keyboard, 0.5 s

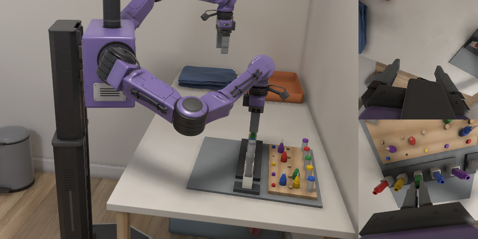R 278 571 1338, 0 100 1, -21 1 -98, 11. L 198 404 1794, 0 100 0, 11 0 -99, 94. Base. Camera 1506, 1 38 92, 100 -4 0

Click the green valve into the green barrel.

R> f3 w1 x11
